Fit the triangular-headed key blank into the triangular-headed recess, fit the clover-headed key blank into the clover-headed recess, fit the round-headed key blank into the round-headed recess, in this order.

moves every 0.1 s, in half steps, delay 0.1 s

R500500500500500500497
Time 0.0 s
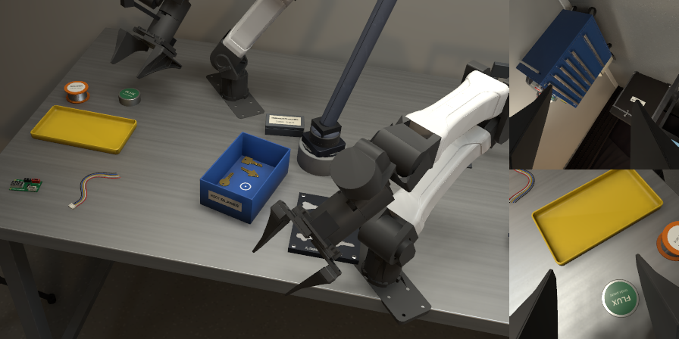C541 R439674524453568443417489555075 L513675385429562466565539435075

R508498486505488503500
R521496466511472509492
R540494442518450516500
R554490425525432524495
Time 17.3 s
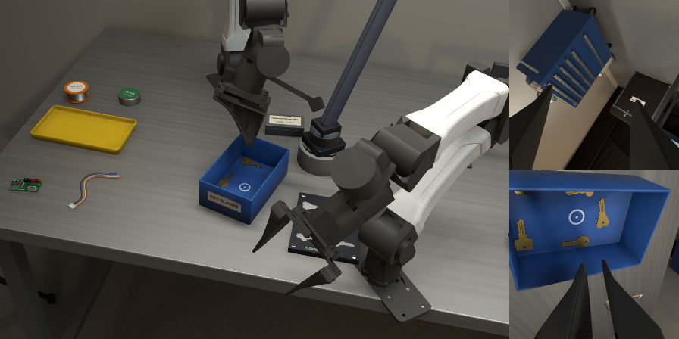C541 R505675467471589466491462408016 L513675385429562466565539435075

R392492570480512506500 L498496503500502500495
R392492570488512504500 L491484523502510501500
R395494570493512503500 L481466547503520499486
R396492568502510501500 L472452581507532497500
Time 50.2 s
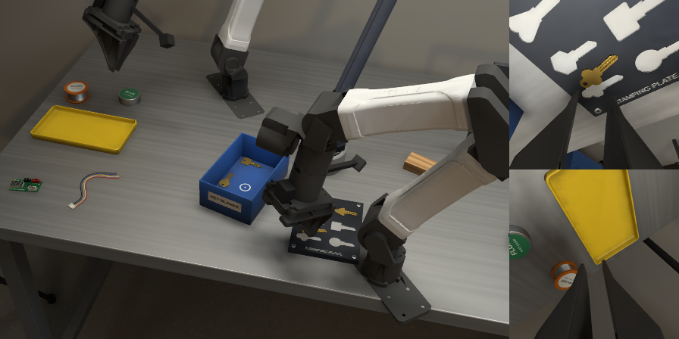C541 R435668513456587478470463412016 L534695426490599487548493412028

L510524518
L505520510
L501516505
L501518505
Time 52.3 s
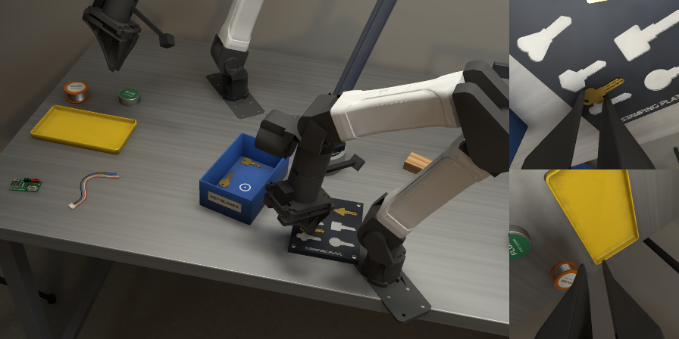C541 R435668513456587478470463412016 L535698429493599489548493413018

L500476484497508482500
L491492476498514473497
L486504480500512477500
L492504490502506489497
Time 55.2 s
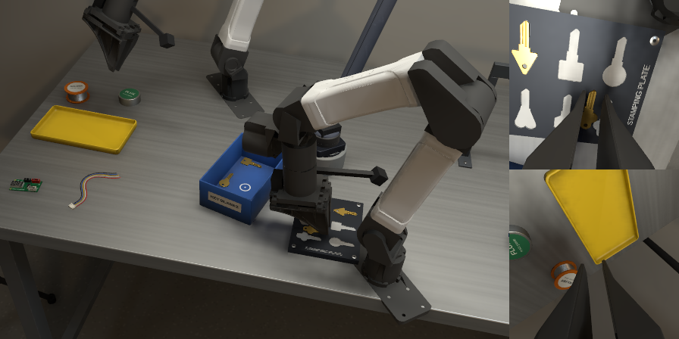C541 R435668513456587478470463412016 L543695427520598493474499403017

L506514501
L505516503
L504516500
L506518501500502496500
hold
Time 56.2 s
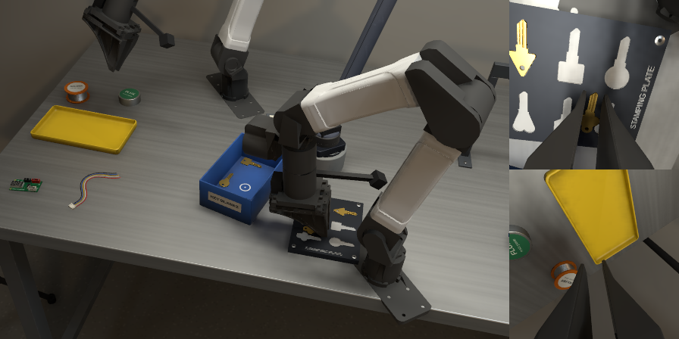C541 R435668513456587478470463412016 L543697427519598493474498404015

hold
L505522503502502497497
hold
L505522503502500497497
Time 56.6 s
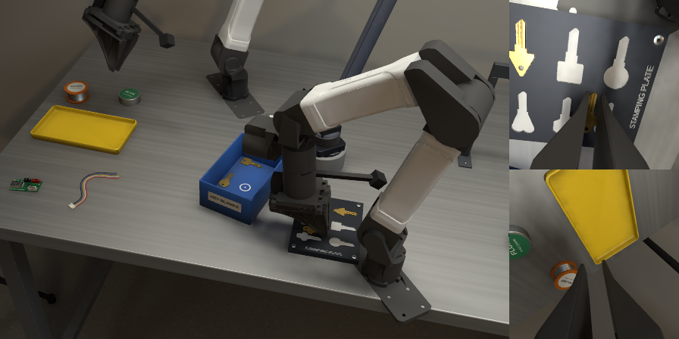C541 R435668513456587478470463412016 L543697427519598493474498404011

hold
L507522504502502497497
hold
hold
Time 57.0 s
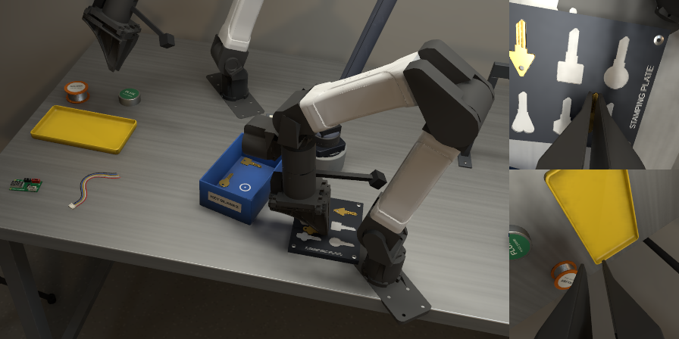C541 R435668513456587478470463412016 L543697427520598493474498404006

L505522503501500498507
hold
hold
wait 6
L506492501
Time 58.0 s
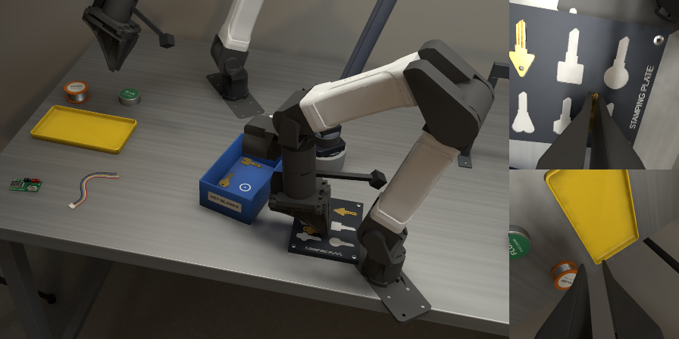C541 R435668513456587478470463412016 L543697427520598493474498404006

L503468499500500496500
L488468488498496485500
L466484482496490479500
L469500481498490480500
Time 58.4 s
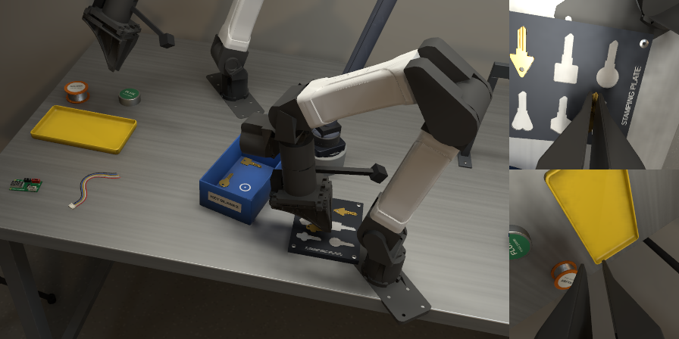C541 R435668513456587478470463412016 L543692425526596491475498403006

hold
hold
hold
L496504502503500499492
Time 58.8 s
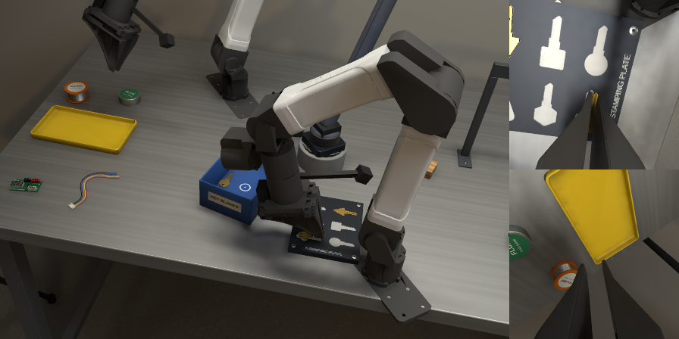C541 R435668513456587478470463412016 L541693423533594491478498402006

L497510505504500498500
L497512505
L498512503
L499510502
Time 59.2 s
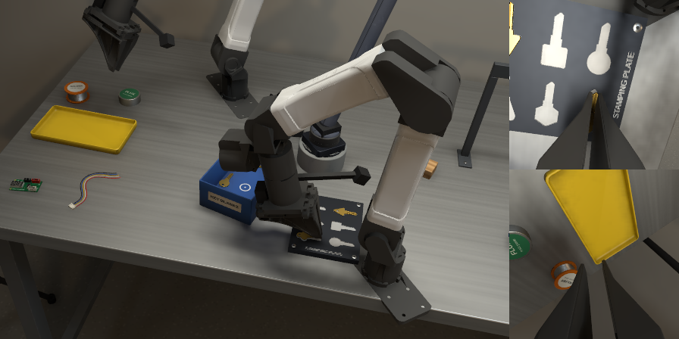C541 R435668513456587478470463412016 L540694424533594491478499402006

L502510501
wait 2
L506494501503500499500
L510482503502500501500
L508486502
L502500504
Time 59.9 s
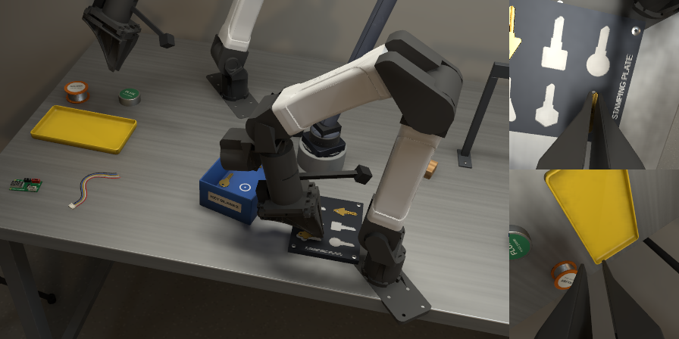C541 R435668513456587478470463412016 L541693424534594491478499402006

L499510506
L501514505
L505516503
L506514501
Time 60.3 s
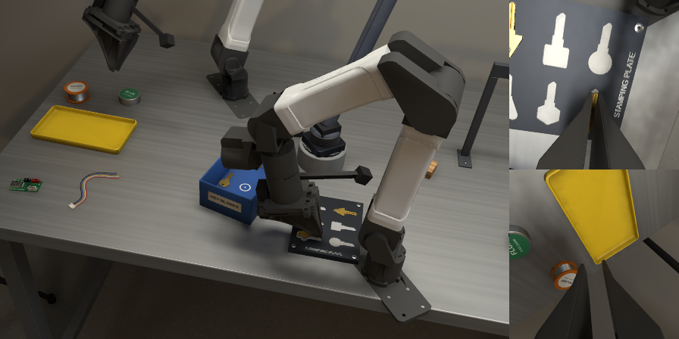C541 R435668513456587478470463412016 L540694424532594492478499403006

hold
hold
L492508505502498501500
L481508505502500504500
L473508507503500507500
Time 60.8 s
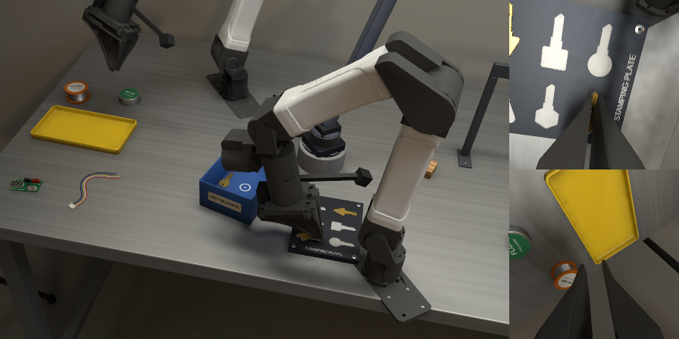C541 R435668513456587478470463412016 L540695424532594492478499402006

L467508508503500511500
L470512507504500516500
L475514506506500520500
L484516504507498523500
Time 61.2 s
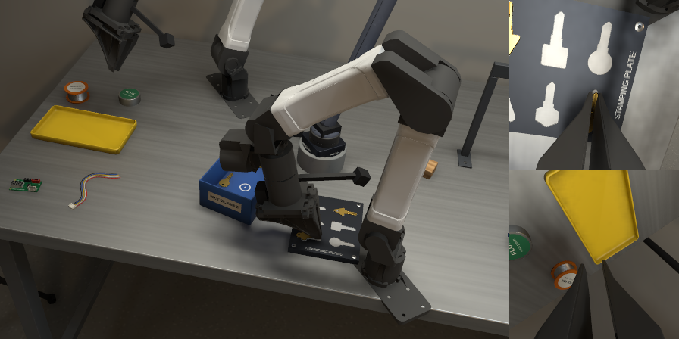C541 R435668513456587478470463412016 L540695424532594492478499403006

L491516504505500522500
L491512504
L491510504
hold
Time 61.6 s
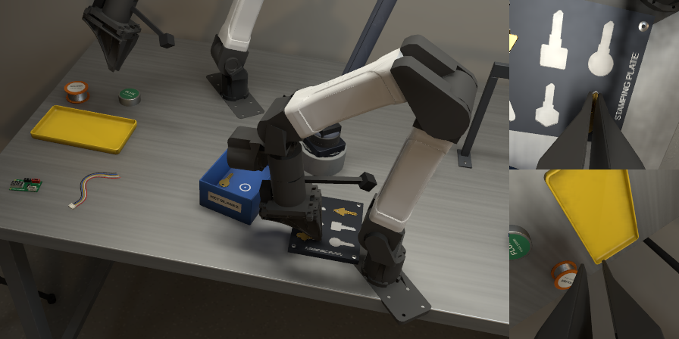C541 R435668513456587478470463412016 L540696424525597494478500403006

hold
L495508504
L498508503502498508510
L498508503
hold
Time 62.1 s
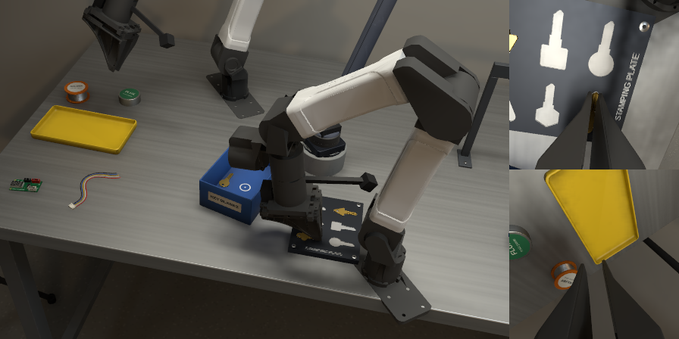C541 R435668513456587478470463412016 L540696425524597495478501402015

hold
hold
L498500499
L500492500
L499484502
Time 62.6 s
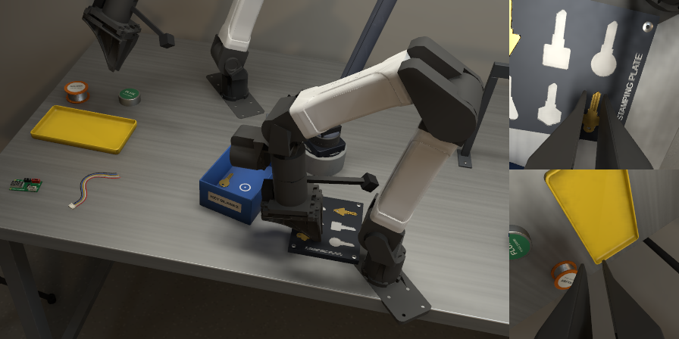C541 R435668513456587478470463412016 L540696424523597496479501402016

L497478501
L495482501
hold
hold
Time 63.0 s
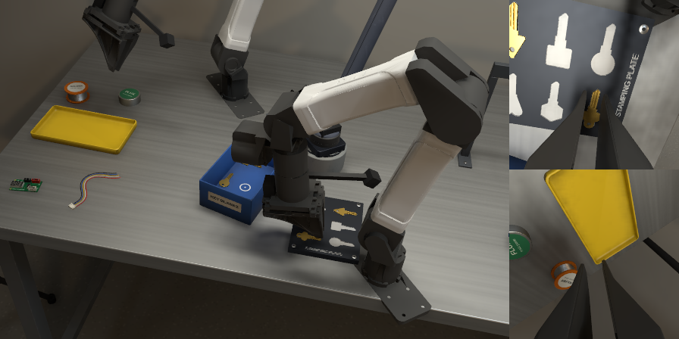C541 R435668513456587478470463412016 L541694424523597496479501402016

L495494501
L495490501
L492468502498498503500
L487444506497494505496
L465428523494474513500
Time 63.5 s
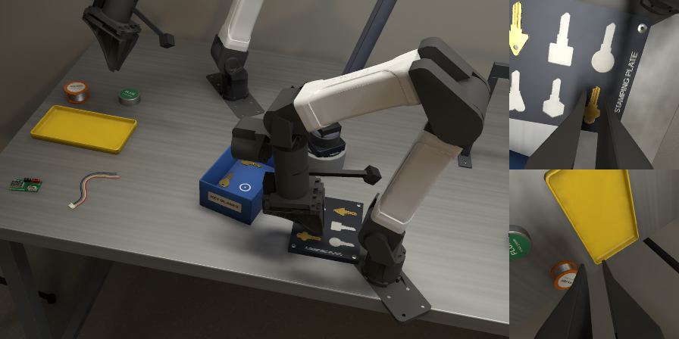C541 R435668513456587478470463412016 L540691425522597495479500402016

L443426540492454521497
L423446554491436527500
L414470561491428530500
L412488564492422528500
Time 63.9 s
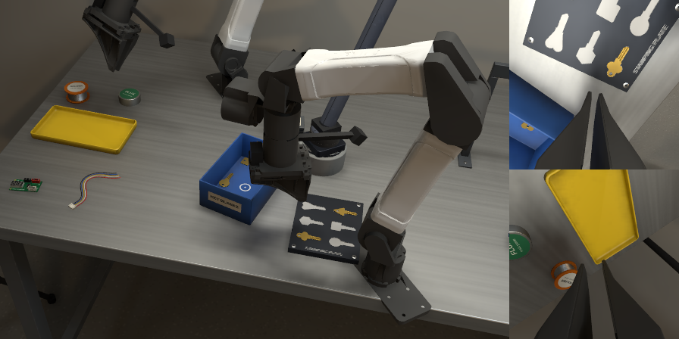C541 R435668513456587478470463412016 L530680433510599497511496401007

L408496568498422531497
L402498569501422533500
L401496571505422534500
L401496571508422533500
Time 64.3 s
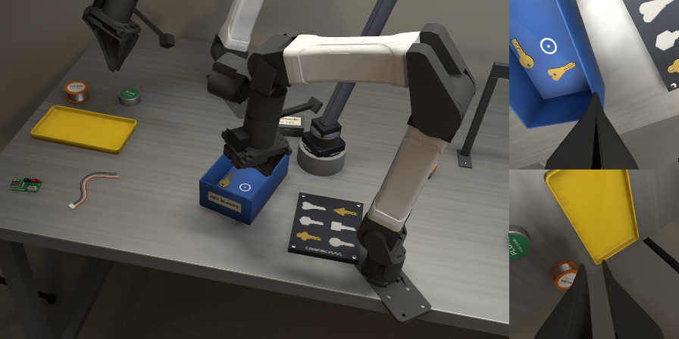C541 R435668513456587478470463412016 L514679445493600497559501419000

L405498569512426531500
L417502560511436528500
L436502548510452522500
L461502530506472513500
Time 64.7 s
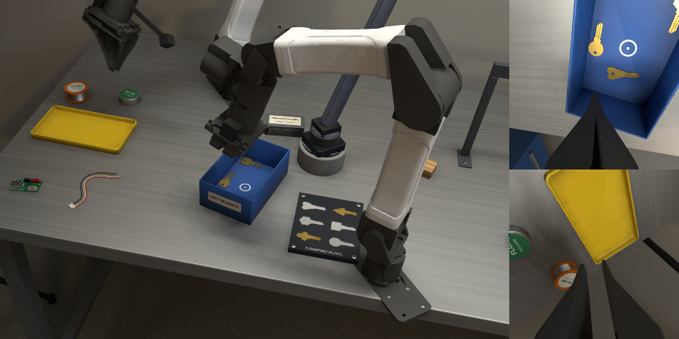C541 R435668513456587478470463412016 L499679457477597497586519453000

hold
hold
L490496505
L490500505
L488516504500500504500
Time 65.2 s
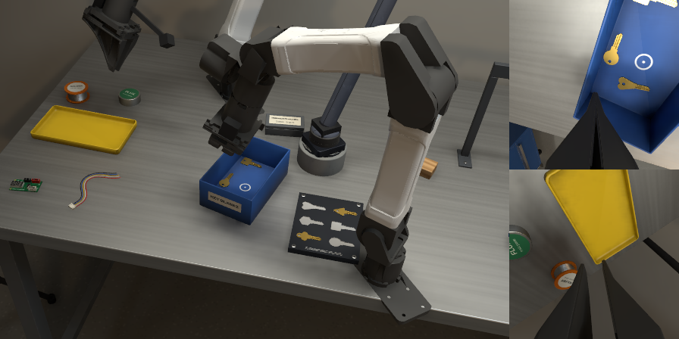C541 R435668513456587478470463412016 L496680459475597497589522461000

L487536502497498505500
L491556499495498504500
L498566496495498501500
L499568497495500501500
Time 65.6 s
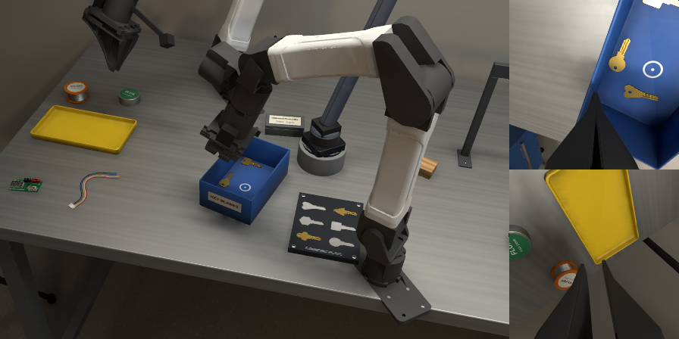C541 R435668513456587478470463412016 L494686459472596496589525461000

L499564497495500501500
L499558497495498501500
L500550496
L502536497
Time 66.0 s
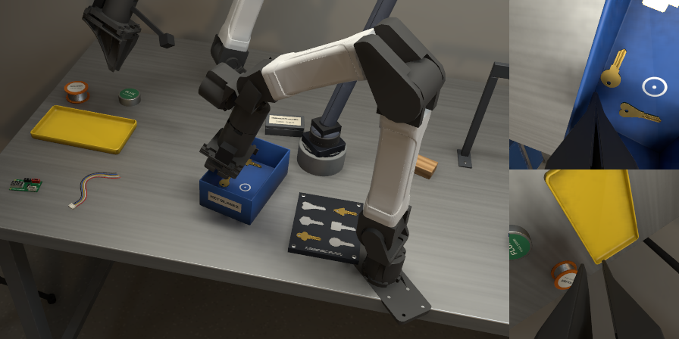C541 R435668513456587478470463412016 L494696459471595494589525461000

L502522497497500501500
hold
hold
L503518495494500499500
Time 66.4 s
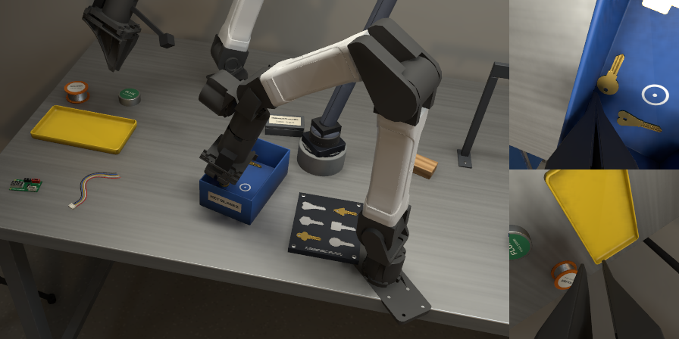C541 R435668513456587478470463412016 L493698459470595494589525461000

L504528493
L503534495
L505530496497500498500
L509522496
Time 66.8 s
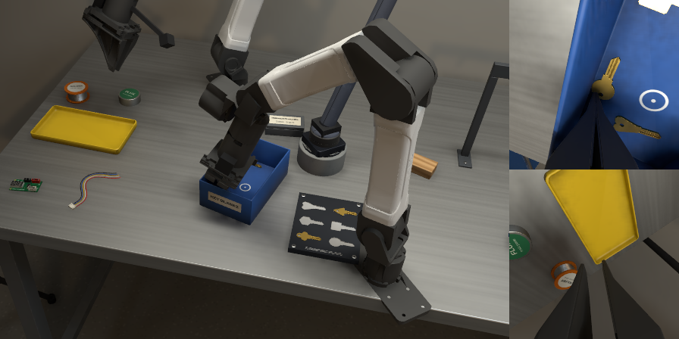C541 R435668513456587478470463412016 L494701458471595492589524461000

L520520494
L530520490
L538520488496500495500
L548520487
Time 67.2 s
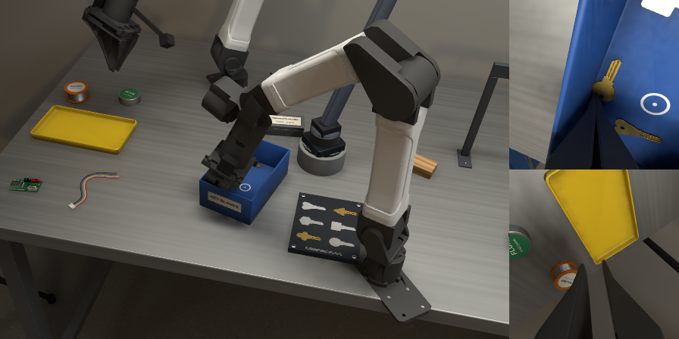C541 R435668513456587478470463412016 L493701458467594493588528462000

L554518484
L557518483
L556518480
L556518480
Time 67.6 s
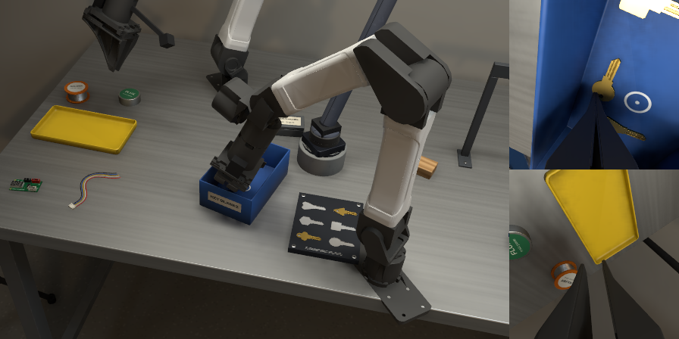C541 R435668513456587478470463412016 L497701458466594494588529462000

L555518479
L543518484
L527514486
L523498486
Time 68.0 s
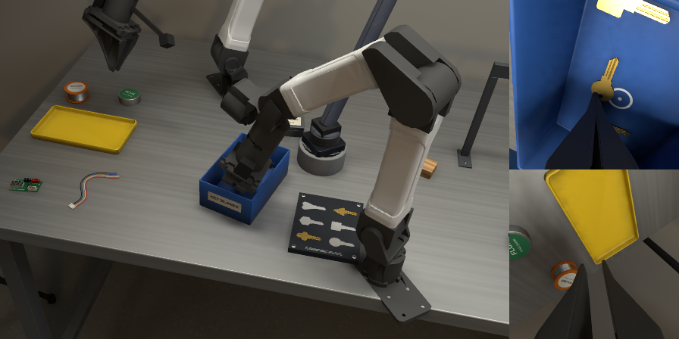C541 R435668513456587478470463412016 L500701458466594494588529462000

L520480486492500486511
L516480493495490478500
L512488500497480470511
L503498507499472467500
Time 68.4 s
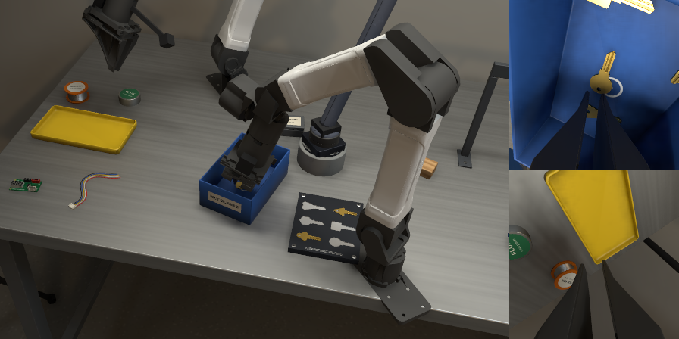C541 R435668513456587478470463412016 L503699456475596490591520464021

L499502509502468466508
L498502508502470469500
L499502506502474473500
hold
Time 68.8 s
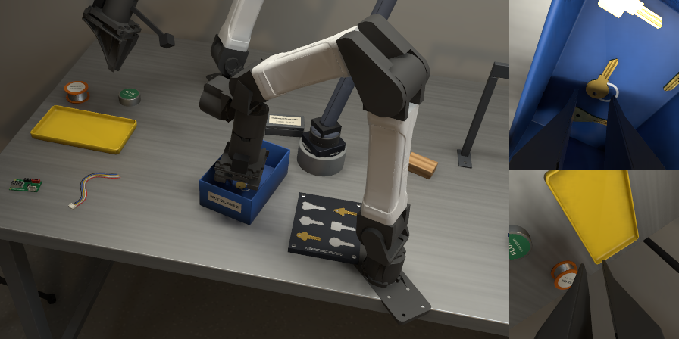C541 R435668513456587478470463412016 L503699457498599487598500482030

L497500505502492492500
hold
hold
L496488502
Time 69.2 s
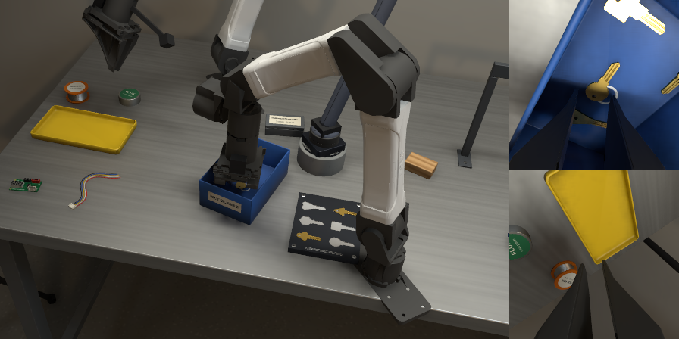C541 R435668513456587478470463412016 L504699458503599487599495486030

L496480502
L498488503500494496500
L500502504502492492500
L499512506
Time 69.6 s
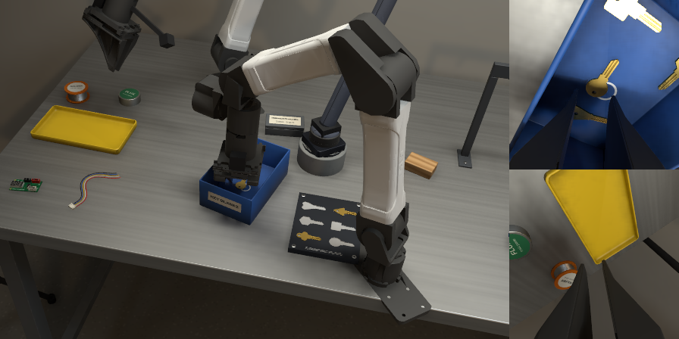C541 R435668513456587478470463412016 L504698458505599487599494487030

L498516503
L496516502
L499516502
L502520501
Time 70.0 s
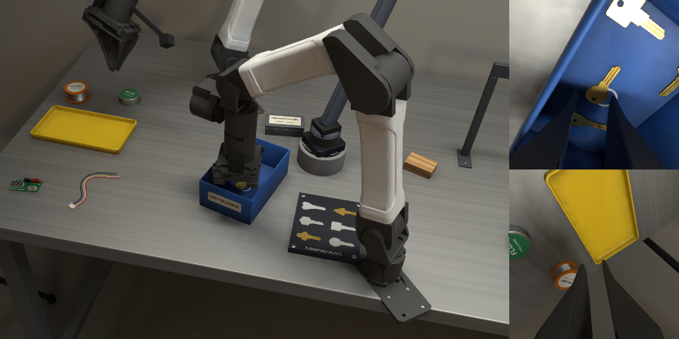C541 R435668513456587478470463412016 L503700459506599488599493488030

L504522498
hold
hold
L505516499500498496497
hold
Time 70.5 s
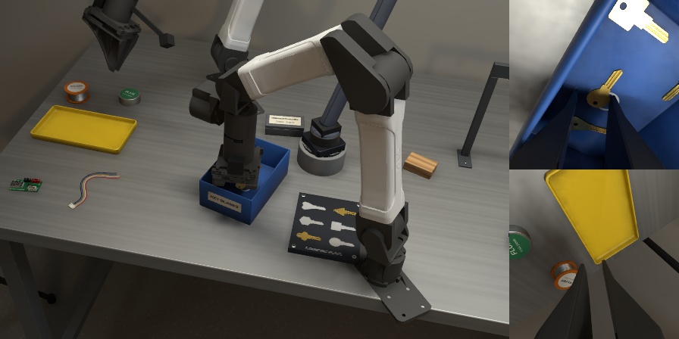C541 R435668513456587478470463412016 L503701459506599488599493488030

L504516498499498497497
hold
L504516498499498497497
hold
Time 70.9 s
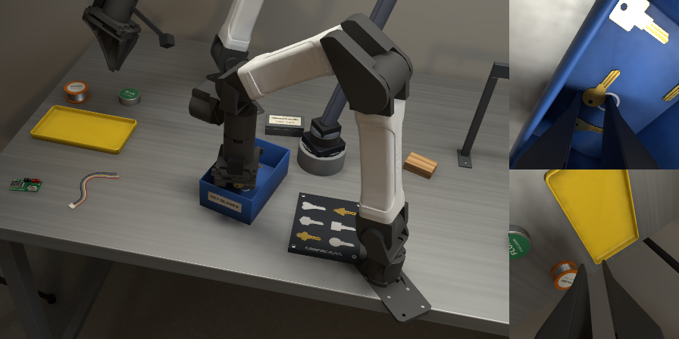C541 R435668513456587478470463412016 L503701459506599488599493488024

L505516496499498497497
hold
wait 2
L504490498
L505460496499500497500
